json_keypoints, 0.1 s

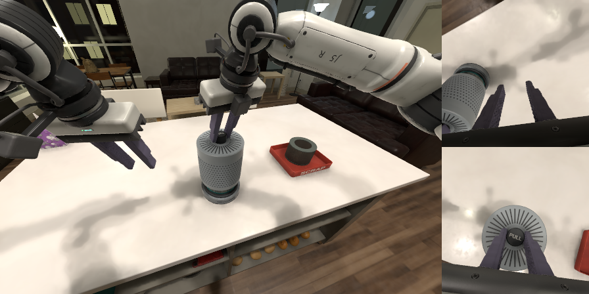R 507 -38 243, 34 15 -93, 41 -91 0, 35. L 435 167 220, 30 -6 -95, 9 100 -4, 44. Base. Head -5 38. Camera 156 -8 475, 78 -7 -62, -9 -100 0
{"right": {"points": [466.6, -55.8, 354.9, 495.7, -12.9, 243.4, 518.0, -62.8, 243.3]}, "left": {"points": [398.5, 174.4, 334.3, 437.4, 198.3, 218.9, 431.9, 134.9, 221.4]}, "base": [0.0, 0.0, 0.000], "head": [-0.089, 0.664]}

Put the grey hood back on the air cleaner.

{"right": {"points": [465.9, -55.6, 326.1, 496.8, -17.3, 214.4, 515.0, -58.1, 214.4]}, "left": {"points": [398.2, 174.5, 334.4, 437.1, 198.5, 219.0, 431.7, 135.1, 221.5]}}
